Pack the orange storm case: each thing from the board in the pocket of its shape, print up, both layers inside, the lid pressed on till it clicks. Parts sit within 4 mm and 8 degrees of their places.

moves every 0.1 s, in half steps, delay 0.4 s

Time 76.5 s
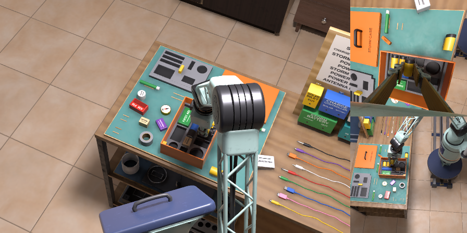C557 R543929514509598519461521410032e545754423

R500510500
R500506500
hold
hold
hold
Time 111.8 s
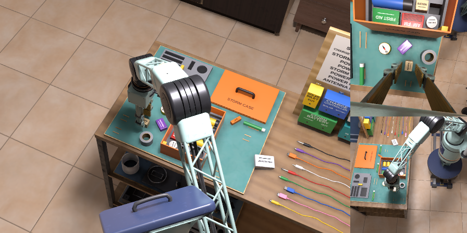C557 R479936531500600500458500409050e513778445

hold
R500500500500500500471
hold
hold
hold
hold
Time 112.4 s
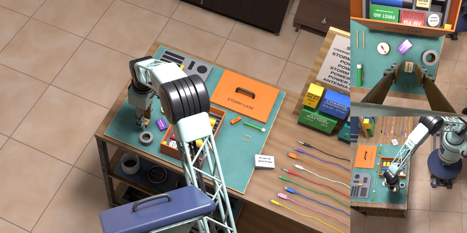C557 R479939531500600500458500409050e513779446

hold
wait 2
R500490500
R501478498
R504464495500492500500
R509458492500482500500
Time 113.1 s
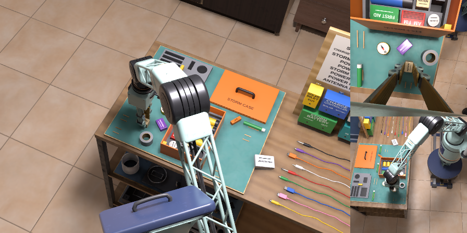C557 R479939531500600500458500409029e513779446

R516456487498472499500
R520462483498466499500
R522468480497466500500
R525470479497466500500
R526474478498466499500
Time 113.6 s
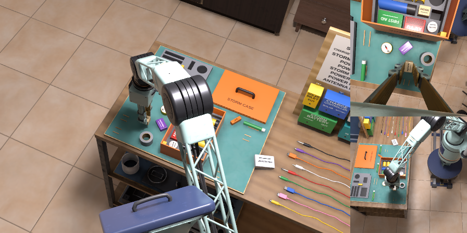C557 R480930530500600501467501405029e514775442

R528476476498466499500
R530476473498464499500
R530480473498464499500
R530480473498466499500
R532484474498466499500
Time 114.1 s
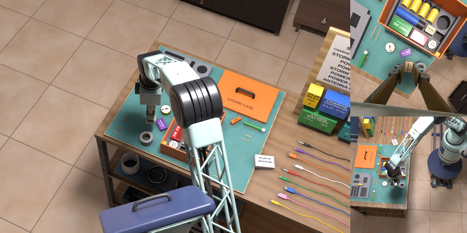C557 R487922524499600501501501400029e520768435

R531484472498466499500
R531486472498466499500
R533486470498466499500
R533488473498466499500
R533488473498464499500
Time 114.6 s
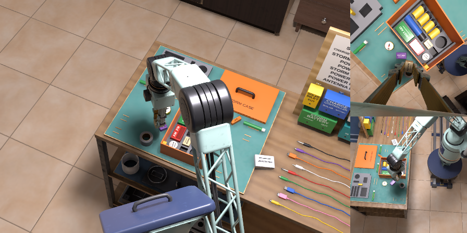C557 R496917516499600501535501406029e525761428

R533490470498464499500
R533494470498466499500
R534494471498466499500
R534496471498466499500
R533498470498466499500
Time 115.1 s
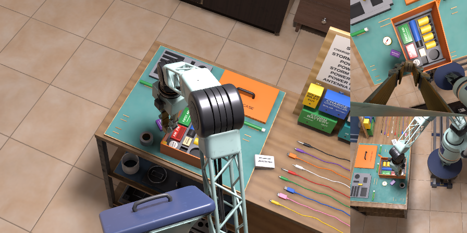C557 R505913509499600501565501424029e531755421

R533502470500468497500
R533508473500472497500
R528512476498482499500
R520514483498492499500
R512516489
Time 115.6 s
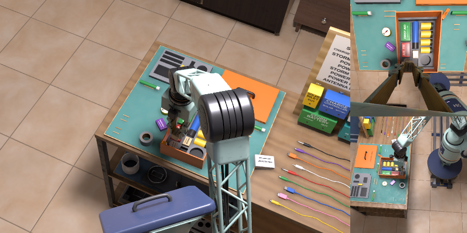C557 R514912500499600501586502449029e536750414

R505512497
R501508498498500499500
hold
R500502500
hold
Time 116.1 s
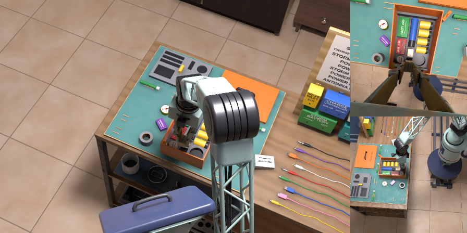C557 R520916495499600500592501460029e539749412

hold
hold
R500510500
R500524500
R500544500
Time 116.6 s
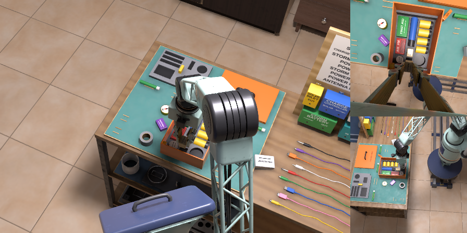C557 R520917495500600500592500460029e538749414

R500556500
R500554500
R500542500503500500500
R500530500
R498522499
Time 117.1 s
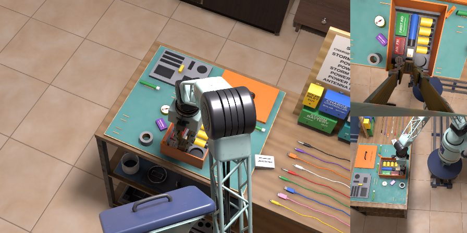C557 R520924495500600499592500460029e538751417

R498516499
R500512500
hold
hold
hold
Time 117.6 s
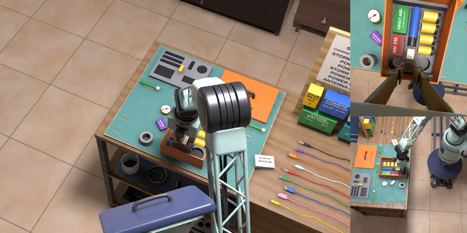C557 R520934495500600500592500460029e536756424

R500500500500500500510
R500500500500500500505
hold
hold
hold
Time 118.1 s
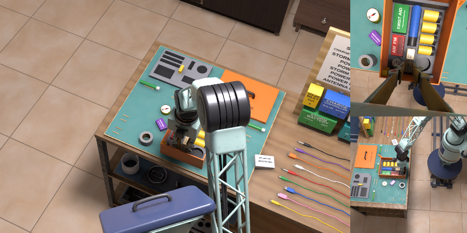C557 R520935495500600500592500460029e536757425

hold
R500494500
R500486500
R500470500
R500454500
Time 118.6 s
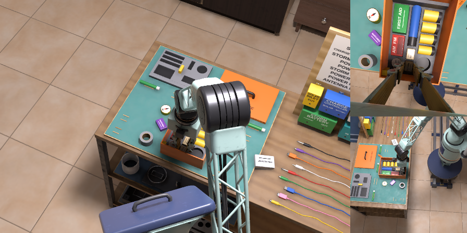C557 R520935495500600500592500460034e536757425

R497446500
R494448501497498500500
R482460509493494499503
R467470517486486498500
R452484523481480497520
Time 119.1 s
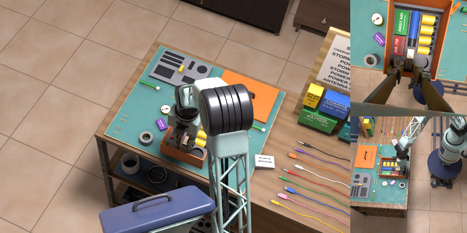C557 R520927495500600501592501460034e537754421

R443492528477476499500
R436498530474474499523
R436504533473474501500
R436508530475476502513
R436516530475476505500
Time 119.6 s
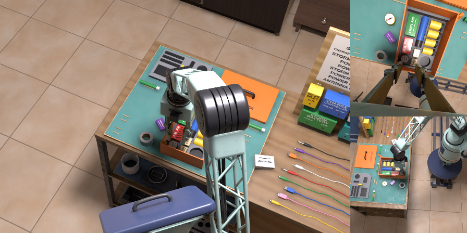C557 R512918499502600491596496471053e534754420

R437522528474476507500
R442528529474476507500
R445534525475478508500
R453538518478480508500
R467540514484486507500
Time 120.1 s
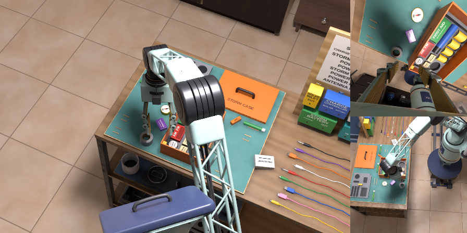C557 R494919507506595468600493497076e522771439

R480538509491494505500
R491532505497498503500
R496522502
R497510500
hold
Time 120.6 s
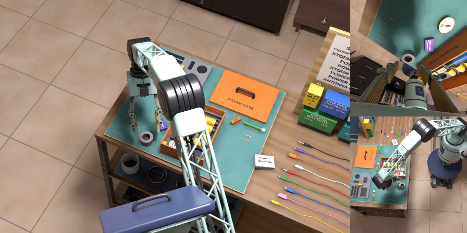C557 R482927513509587451599499516076e511793457

R500502500500500500500
hold
hold
R501510498
R500520500
